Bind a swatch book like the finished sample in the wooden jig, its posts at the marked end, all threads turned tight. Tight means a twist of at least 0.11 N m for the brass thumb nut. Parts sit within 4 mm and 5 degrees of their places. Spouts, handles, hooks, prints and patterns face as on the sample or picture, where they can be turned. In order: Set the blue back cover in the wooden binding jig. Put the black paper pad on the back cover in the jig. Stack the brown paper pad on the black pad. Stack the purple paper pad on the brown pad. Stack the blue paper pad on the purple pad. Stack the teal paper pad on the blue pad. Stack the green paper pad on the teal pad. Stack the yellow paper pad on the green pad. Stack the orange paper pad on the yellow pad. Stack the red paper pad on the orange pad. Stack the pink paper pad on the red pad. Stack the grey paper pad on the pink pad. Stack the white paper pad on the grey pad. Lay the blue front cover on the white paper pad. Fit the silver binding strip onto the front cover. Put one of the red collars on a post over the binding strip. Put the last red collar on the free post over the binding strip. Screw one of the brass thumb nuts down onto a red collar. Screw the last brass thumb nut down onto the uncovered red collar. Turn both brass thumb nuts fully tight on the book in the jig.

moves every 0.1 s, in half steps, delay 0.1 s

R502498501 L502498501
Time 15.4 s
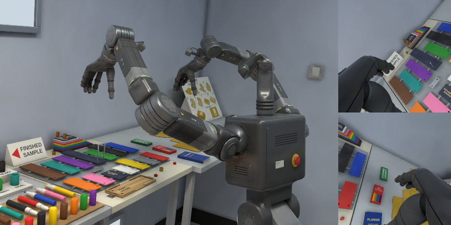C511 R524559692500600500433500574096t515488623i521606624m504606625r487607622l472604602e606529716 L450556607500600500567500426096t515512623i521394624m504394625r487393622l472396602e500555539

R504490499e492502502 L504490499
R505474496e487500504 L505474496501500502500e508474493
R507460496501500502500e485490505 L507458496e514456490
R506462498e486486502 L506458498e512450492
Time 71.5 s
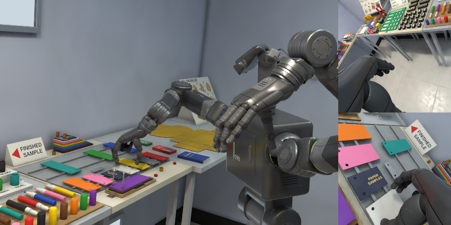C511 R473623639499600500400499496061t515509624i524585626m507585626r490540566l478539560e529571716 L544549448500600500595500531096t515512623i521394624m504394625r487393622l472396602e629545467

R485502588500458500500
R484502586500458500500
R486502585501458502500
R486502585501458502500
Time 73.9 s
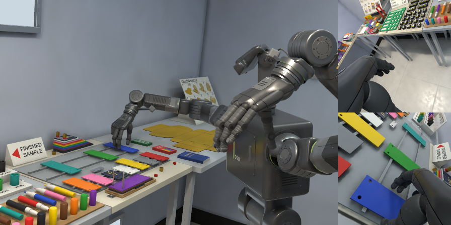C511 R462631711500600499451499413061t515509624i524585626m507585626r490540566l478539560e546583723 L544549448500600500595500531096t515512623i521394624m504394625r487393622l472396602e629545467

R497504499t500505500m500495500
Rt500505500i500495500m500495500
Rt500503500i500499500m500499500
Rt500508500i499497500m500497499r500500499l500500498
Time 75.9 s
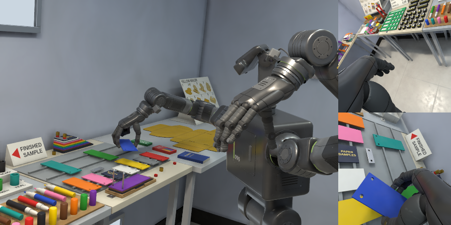C511 R471615659499600500403499476053t515512624i524581625m506581625r490543556l478542551e546583723 L544549448500600500595500531096t515512623i521394624m504394625r487393622l472396602e629545467

R514494415499540498500
R515494412499540498500
R516494410499542498500
R514494406500542500500e388418422
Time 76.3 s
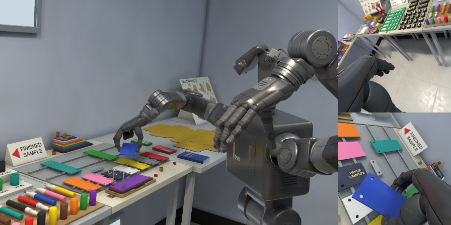C511 R474614642500600500400500504053t515512624i524581625m506581625r490543556l478542551e528570715 L544549448500600500595500531096t515512623i521394624m504394625r487393622l472396602e629545467

R517492403500542500500e387412398
R517492398500542500500
R518492393500540500500
R519492390500536500500
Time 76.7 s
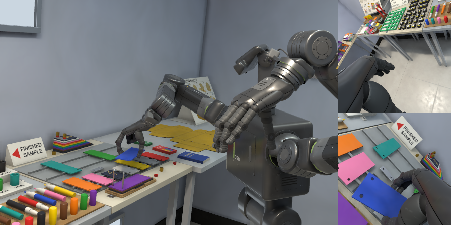C511 R477613621500600501405499532053t515512624i524581625m506581625r490543556l478542551e505554691 L544549448500600500595500531096t515512623i521394624m504394625r487393622l472396602e629545467

R519492395497532499500e438454357
R517494413497524499500
R511494441498516501500e481472420
R506496471e494480456
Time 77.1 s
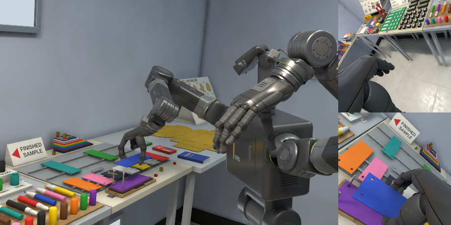C511 R481612603500600500413499549053t515512624i524581625m506581625r490543556l478542551e496547667 L544549447500600500595500531096t515512623i521394624m504394625r487393622l472396602e629545467

Re500490487
hold
hold
hold
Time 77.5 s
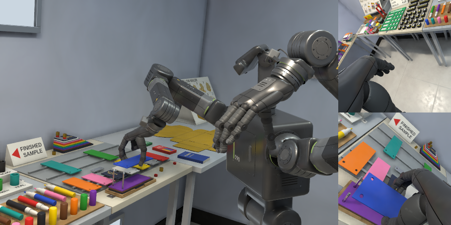C511 R481612602499600500413500550053t515512624i524581625m506581625r490543556l478542551e496546666 L544549448500600500595500531096t515512623i521394624m504394625r487393622l472396602e629545467

R496502493
R493506486
R491508482
R489506483
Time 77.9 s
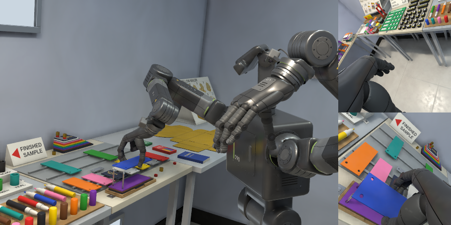C511 R480613599500600500413500549053t515512624i524581625m506581625r490543556l478542551e495547663 L544549447500600500595500531096t515512623i521394624m504394625r487393622l472396602e629545467

R493504490
R496504497500498500500
R501506502
R502506504
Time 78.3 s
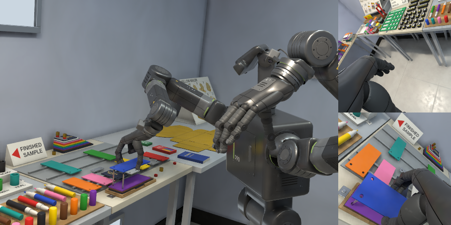C511 R479614598500600500413500549053t515512624i524581625m506581625r490543556l478542551e494547661 L544549447500600500595500531096t515512623i521394624m504394625r487393622l472396602e629545467

R502506504
R501506502
hold
hold
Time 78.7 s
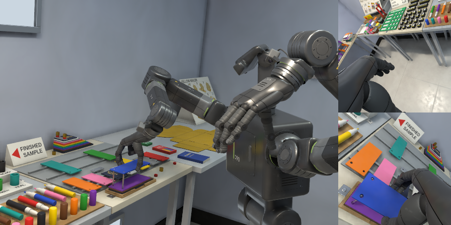C511 R479616598500600500413500549053t515512624i524581625m506581625r490543556l478542551e494548661 L544549447500600500595500531096t515512623i521394624m504394625r487393622l472396602e629545467

hold
R501510502
R502524504
R502536504500502500500
R499540503
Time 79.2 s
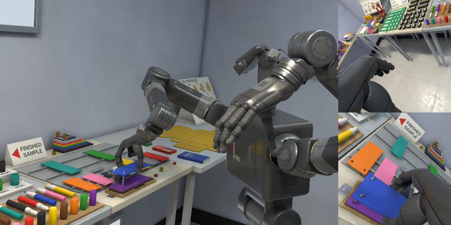C511 R479619598500600500413500549053t515512624i524581625m506581625r490543556l478542551e493550660 L544549447500600500595500531096t515512623i521394624m504394625r487393622l472396602e629545467

R499540503
R499536503t500510499i499495500m500495499
R501526502t500504500i500498500m500498500e496508491
R501516502t500499500i500501500m500501500
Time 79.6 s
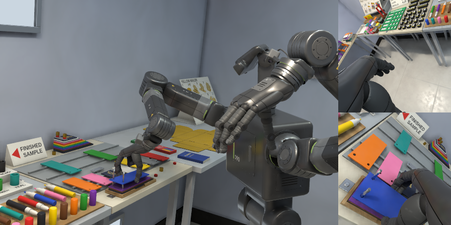C511 R479627598500600500413500549054t515512624i524581625m506581625r490543556l478542551e491554659 L544549447500600500595500531096t515512623i521394624m504394625r487393622l472396602e629545467

R501508502t500499500i500501500m500501500
R503506501t500498500i500502500m500502500
Rt500498500i500503500m500503500
Rt500498500
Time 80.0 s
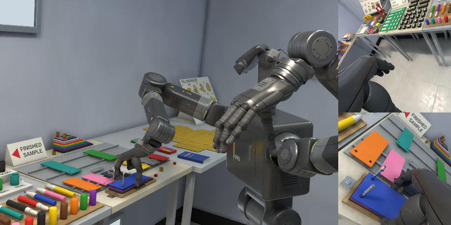C511 R479629598500600500413499549058t515510624i524583625m506583625r490543556l478542551e491555658 L544549447500600500595500531096t515512623i521394624m504394625r487393622l472396602e629545467

Rr500499501l500500501
Rr500498504l500498504
Rr500499504l500499503
R499486503500498500500r500499507l501498505
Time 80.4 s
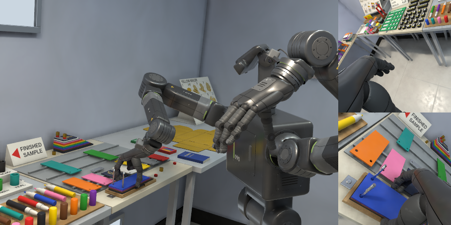C511 R479629598500600500413500549061t515508624i524585625m506585625r490541559l478540554e491555658 L544549447500600500595500531096t515512623i521394624m504394625r487393622l472396602e629545467

R497466504500494500500r500499505l501500503
R485456510500486500500r500500504l500500503
R463466520500472500500r500500502l500500502
R444482527500462500500r500500502
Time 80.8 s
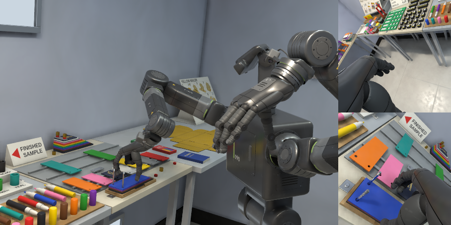C511 R476623599500600501408500540061t515508624i524585625m506585625r490541564l478540557e493552664 L544549447500600500595500531096t515512623i521394624m504394625r487393622l472396602e629545467

R435494532500458500500
R437500531498458501500l501500501
R441502529498458501500r500500501e524514562
R444502527498458501500
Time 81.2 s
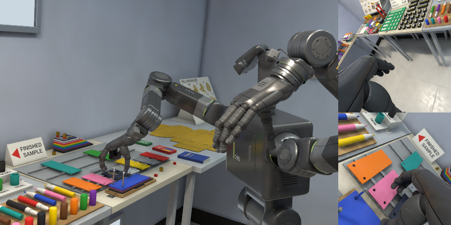C511 R463623605500600500401500512061t515508624i524585625m506585625r490541566l479540559e498555679 L544549448500600500595500531096t515512623i521394624m504394625r487393622l472396602e629545467

R446502527500458500500l500499501
R448502526500458500500
R448504526500458500500
R450502525498458501500
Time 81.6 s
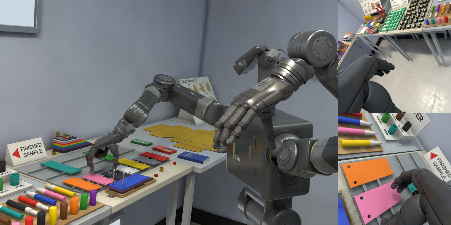C511 R452623610500600500402500483061t515508624i524585625m506585625r490541566l479539560e502559688 L544549447500600500595500531096t515512623i521394624m504394625r487393622l472396602e629546467

R450502525499458503500
R450502525499458503500e512510519
R450502525500458500500
R448502526500458500500
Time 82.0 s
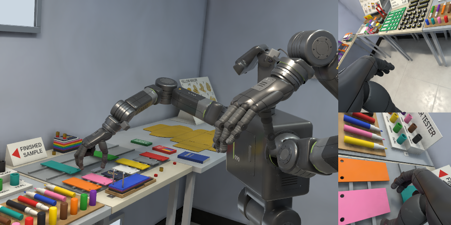C511 R442624614500600500411500455061t515508624i524585625m506585625r490541566l479539560e504561692 L544549448500600500595500531096t515512623i521394624m504394625r487393622l472396602e629545467

R446502527498458501500
R444502527498458501500
R441502529501458502500
R436504529501458502500
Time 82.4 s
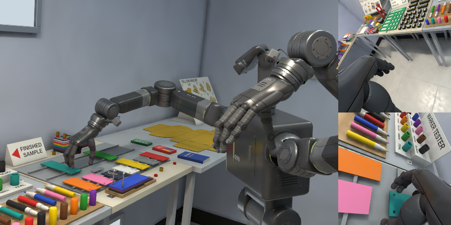C511 R430625620500600500427500431061t515508624i524585625m506585625r490541566l479539560e502566691 L544549448500600500595500531096t515512623i521394624m504394625r487393622l472396602e629545467

R431504532501458502500
R433504531500462500500
R444502527500470500500
R462500519499482503500
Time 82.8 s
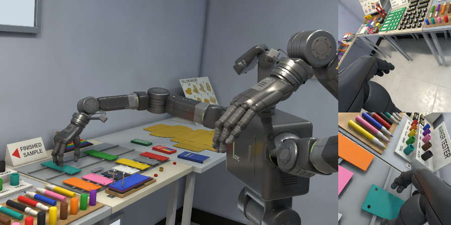C511 R417626625501600500447500415061t515508624i524585625m506585625r490541566l479539560e496572682 L544549448500600500595500531096t515512623i521394624m504394625r487393622l472396602e629545467

R483498511499492503500
hold
hold
hold
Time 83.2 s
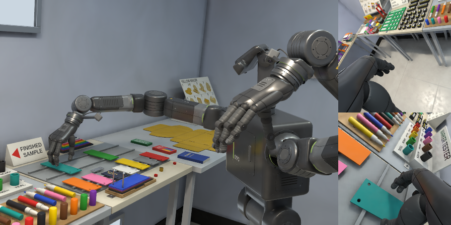C511 R415626626500600499450499413061t515508624i524585625m506585625r490541566l479539560e495574680 L544549448500600500595500531096t515512623i521394624m504394625r487393622l472396602e629545467

R501510502
R503522501
R504528500
R503526501t500503500i500497500m500497500
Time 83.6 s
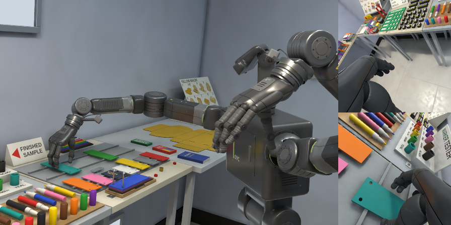C511 R415630626500600499450499413061t515508624i524585625m506585625r490541566l479539560e495575680 L544549448500600500595500531096t515512623i521394624m504394625r487393622l472396602e629545467

R503516501t500506500i500495500m500495500e500502500
R501504502m500495500
Rt499500500i500495500m500495500
Rt500503500i500499500m500499500
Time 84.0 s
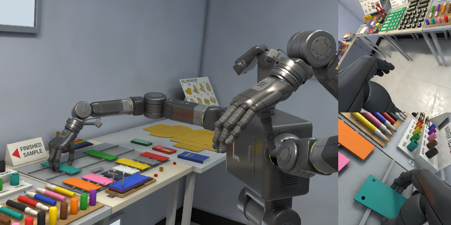C511 R415632626500600499450499413055t515511624i524581625m506581626r490541566l479539560e495576680 L544549448500600500595500531096t515512623i521394624m504394625r487393622l472396602e629545467

R501498502t500509500i499497500m500497499r500500498l500501498
R501494502t501516499i499496500m500496499r500500497l501500497
R501476502500502500500i499495500m500494499l501501497
R501452502500506500500i500493499m500493498r500500497l501501497
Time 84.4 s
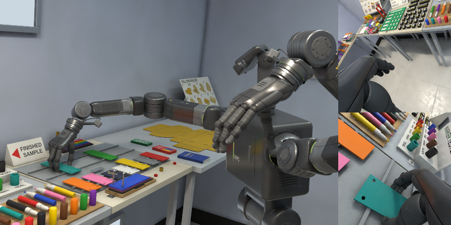C511 R415631626500600499450500413054t515513625i524581626m506581626r490540564l479539557e495575680 L544549448500600500595500531096t515512623i521394624m504394625r487393622l472396602e629545467

R503422501500516500500i500492499m500492498r500500497
R503402501500526500500l500500498e513444513
R504396500500534500500r500500497l500500498
R511404499500538500500
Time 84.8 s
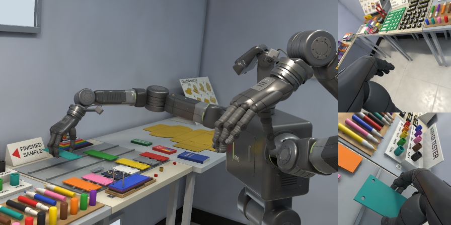C511 R415613626500600499437499423053t515512625i524581625m507581625r490540561l479540554e497565683 L544549448500600500595500531096t515512623i521394624m504394625r487393622l472396602e629546467

R520424495500540500500r500501497l500501498
R530442489500540500500
R544462485502540499500
R554474482500540500500t501514498m499493499r499501498l500501498e528456520
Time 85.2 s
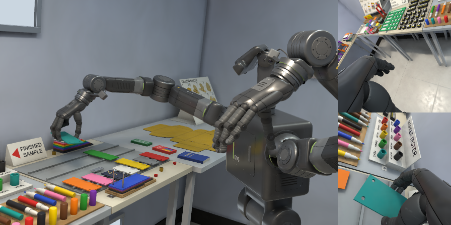C511 R420601624500600500418500443053t515512625i524580625m507581625r490541558l479541552e502556687 L544549448500600500595500531096t515512623i521394624m504394625r487393622l472396602e629546467

R561486479500540500500
R566492476500540500500
R567498473499540498500
R567498473499542498500
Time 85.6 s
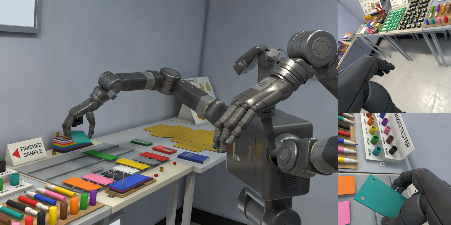C511 R433599619499600500405499468053t515512624i524581625m506581625r490542556l478542551e506549689 L544549448500600500595500531096t515512623i521394624m504394625r487393622l472396602e629545467

R569498473499542498500
R570498474500540500500
R570498474500540500500
R572500474499540498500e499462467
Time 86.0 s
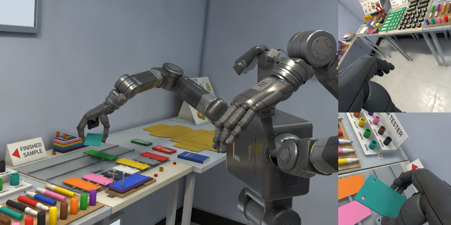C511 R447599614499600500400499496053t515512624i524580625m506581625r490542556l478542551e507544687 L544549448500600500595500531096t515512623i521394624m504394625r487393622l472396602e629545467

R573502473499540498500
R575506472499540498500
R575516472500540500500
R577526471500540500500
